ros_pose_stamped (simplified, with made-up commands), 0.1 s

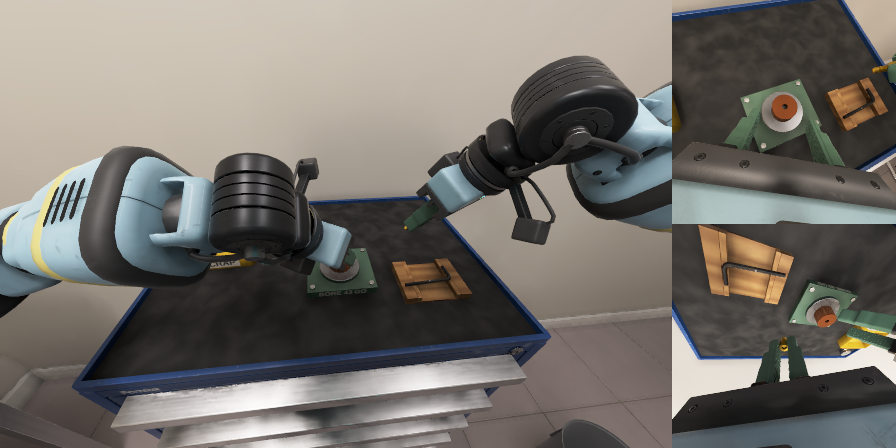R 499 -176 138, 44 29 -85, -50 87 4, 12. L 494 -30 87, 53 -35 -77, -55 -83 0, 64. Base. Head -6 35. Camera 208 -9 350, 81 -9 -58, -11 -99 0
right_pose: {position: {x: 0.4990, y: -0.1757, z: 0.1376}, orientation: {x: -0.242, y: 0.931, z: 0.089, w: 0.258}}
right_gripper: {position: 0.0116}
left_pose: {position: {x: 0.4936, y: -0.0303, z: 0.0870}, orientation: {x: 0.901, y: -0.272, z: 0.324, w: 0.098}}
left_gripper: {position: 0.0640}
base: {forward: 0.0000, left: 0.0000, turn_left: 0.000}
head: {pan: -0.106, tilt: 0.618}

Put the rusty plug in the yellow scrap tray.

right_pose: {position: {x: 0.4990, y: -0.1757, z: 0.1376}, orientation: {x: -0.243, y: 0.931, z: 0.089, w: 0.257}}
right_gripper: {position: 0.0000}
left_pose: {position: {x: 0.5030, y: -0.0364, z: 0.0720}, orientation: {x: 0.901, y: -0.272, z: 0.324, w: 0.098}}
left_gripper: {position: 0.0570}
base: {forward: 0.0000, left: -0.0001, turn_left: 0.000}
